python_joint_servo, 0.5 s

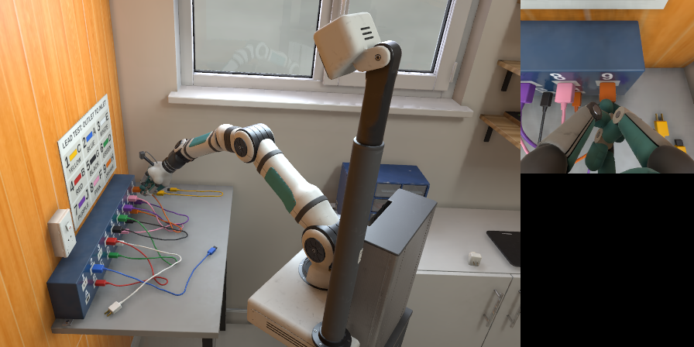R joints 11 56 64 -125 -40 -122, 877 -29 93, 57 42 -71, -10 -82 -57, 12, tips 0 24 107, -23 9 81, 2 9 140, 4 -8 128, -10 1 140. Torso joints 672. Base. Camera -284 824 944, 51 -72 -48, -80 -60 5
arm.servo_j([0.200, 0.984, 1.112, -2.185, -0.703, -2.127])
arm.gripper.move(0.012)
arm.move_thumb(0.000, 0.024, 0.107)
arm.move_index(-0.023, 0.009, 0.081)
arm.move_middle(0.002, 0.009, 0.140)
arm.move_ring(0.004, -0.008, 0.128)
arm.move_little(-0.010, 0.001, 0.140)
torso.move(0.672)
base.move(0.000, 0.000, 0.000)

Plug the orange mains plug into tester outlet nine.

arm.servo_j([0.201, 0.974, 1.127, -2.177, -0.702, -2.139])
arm.gripper.move(0.022)
arm.move_thumb(0.000, 0.028, 0.100)
arm.move_index(-0.020, 0.007, 0.094)
arm.move_middle(0.008, 0.016, 0.140)
arm.move_ring(0.008, -0.012, 0.123)
arm.move_little(-0.018, -0.004, 0.140)
base.move(-0.001, 0.000, -0.002)
